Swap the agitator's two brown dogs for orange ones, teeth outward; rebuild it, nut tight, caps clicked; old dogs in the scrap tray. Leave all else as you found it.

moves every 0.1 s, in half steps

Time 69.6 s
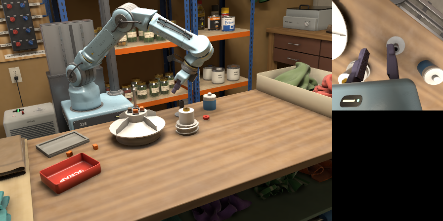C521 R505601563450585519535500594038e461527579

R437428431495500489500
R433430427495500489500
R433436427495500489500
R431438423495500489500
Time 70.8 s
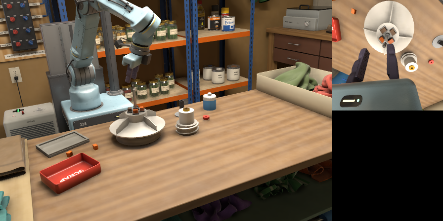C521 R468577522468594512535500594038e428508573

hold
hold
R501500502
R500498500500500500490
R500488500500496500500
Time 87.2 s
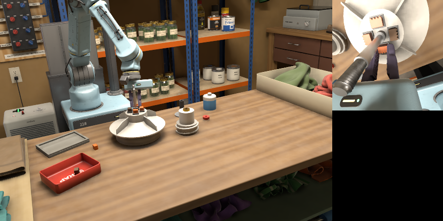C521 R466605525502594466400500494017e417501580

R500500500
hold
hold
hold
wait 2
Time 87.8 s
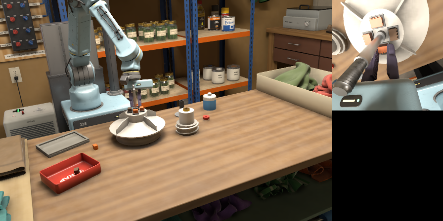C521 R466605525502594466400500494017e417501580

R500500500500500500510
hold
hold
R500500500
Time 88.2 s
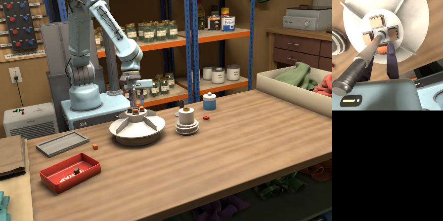C521 R466605525502594466400500494027e417501580

hold
R497492499
R494480501
R494458501
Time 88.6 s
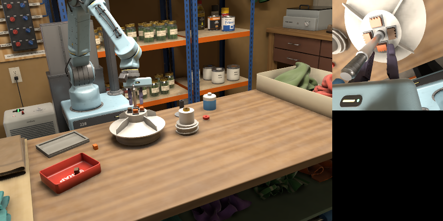C521 R465602525502594466400500494027e416500581

R498436501
R499426503500504500500
R498428505500510500500
R495436509500534500500
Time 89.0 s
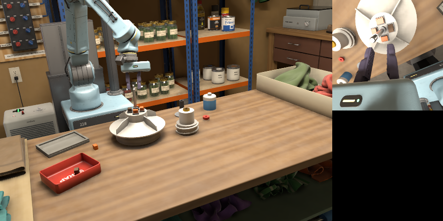C521 R464586526500594466400500501027e411496588

R491438515500564500500
R491442519500586500500
R488446518502602499500
R489450514502606499500
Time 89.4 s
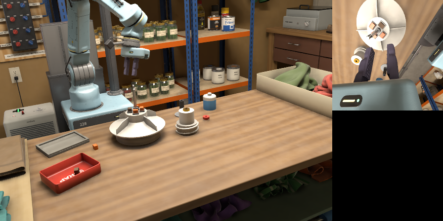C521 R462573529479594474423500563027e413495592

R490450511501604502500
R491448510501606502500
R493448503501606502500
R494450496500606500500
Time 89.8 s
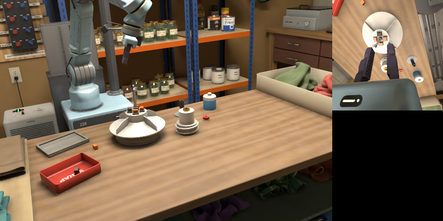C521 R460562531466594497492500600027e418498589

R498452490502606499500
R498458481503606501500
R500470470503606501500
R502494464502604499500
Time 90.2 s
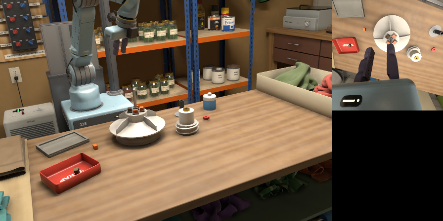C521 R460554526475594523567500574027e422502581

R504520465502604499500
R504536470501604502500
R506544478501596502500
R507546486500598500500
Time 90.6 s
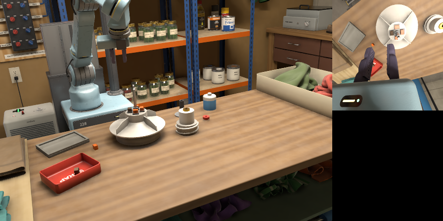C521 R461562520497594534600500507027e423505575

R506546489499596498500
R505546491499598498500
R506548489502600499500
R507550490502600499500
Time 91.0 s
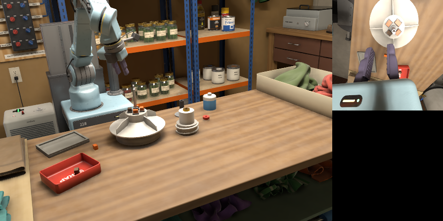C521 R463573518522594527577500437027e422503578

R505552491500604500500
R503554492500602500500
R501558493502588499500
R499564494502568499500
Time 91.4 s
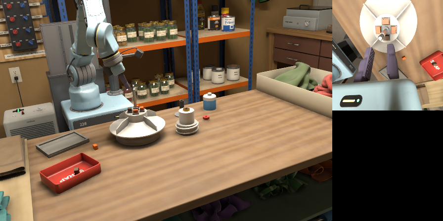C521 R463585517534594506517500402027e424501584

R500564496500536500500
R501560497498514501500
R500548500
R501532502
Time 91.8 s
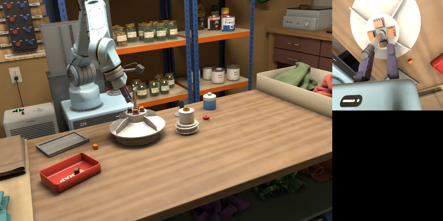C521 R463597516534594502506500400027e427503582

R500514500
hold
hold
R497510499
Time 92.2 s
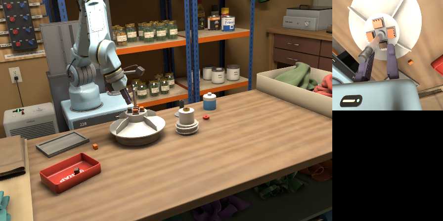C521 R463598516534594502506500400027e428504581

R496522500
R497528499
R498528501
R500520504
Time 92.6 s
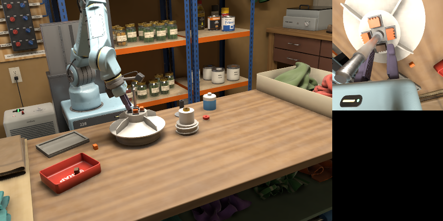C521 R463604516534594502506500400027e429506579

R501512506
hold
hold
hold
R500500500500500500481
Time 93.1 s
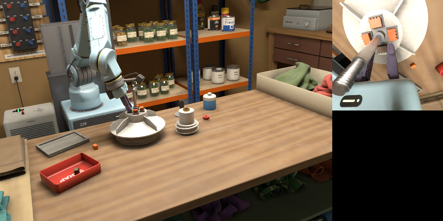C521 R463605517534594502506500400027e429506578

hold
hold
R500500500
hold
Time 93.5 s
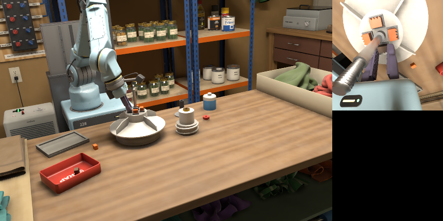C521 R463605517534594502506500400017e429506578

hold
R500494500
R500482500
R500464500
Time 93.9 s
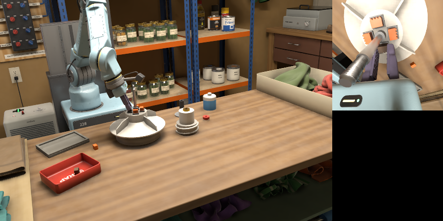C521 R463603517534594502507500400017e429505579

R500446500
R493434494500492500500
R481436486500478500500
R468448472500456500500
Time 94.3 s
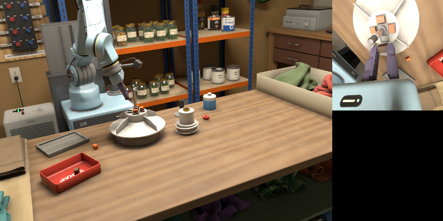C521 R461590516534594504514500401017e424502583

R457468462500432500500
R453488453500418500500
R452502451500414500500
R454512450498410501500
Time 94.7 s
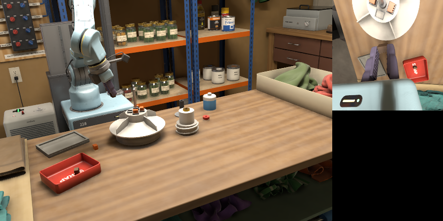C521 R451586506526594523566500425017e421508569

R453520448498406501500
R452524445500400500500
R453528442501398502500
R452532440498398501500
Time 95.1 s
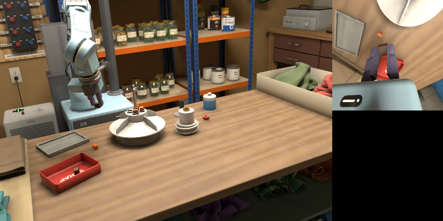C521 R440591494503594534600500490017e418520553

R455536441498398501500
R454538439498396501500
R457542436498392501500
R457542436498394501500
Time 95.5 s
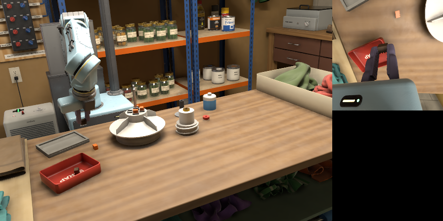C521 R430599480479594527577499564017e417530543

R461542436498394501500
R463544435498392501500
R465546435498392501500
R467546434497394499500
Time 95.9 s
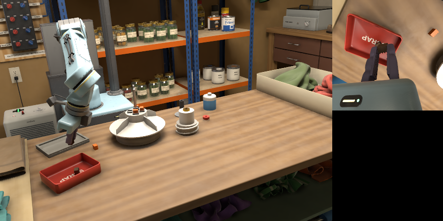C521 R421609466466594503507499600017e414535538

R468548437497398499500
R472550440497406499500
R476552445497428499500
R478554455497452499500
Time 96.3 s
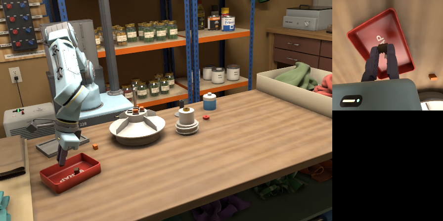C521 R415620453472594481443499582017e405539534

R487548475500476500500
R498536490500492500500
R501522497
R501516502
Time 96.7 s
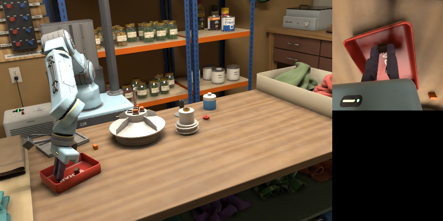C521 R413628449474594478435500576017e403544531

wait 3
R500502500
R500506500
R500508500
R500500500
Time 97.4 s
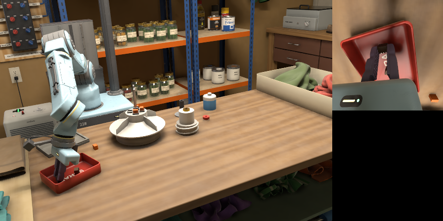C521 R413629450474594478435500576017e404544531

hold
hold
hold
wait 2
R500500500500500500510
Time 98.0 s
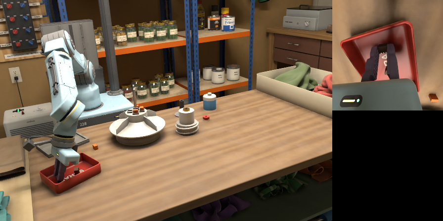C521 R413629450474594478435500576017e404544531

hold
hold
hold
R500494500
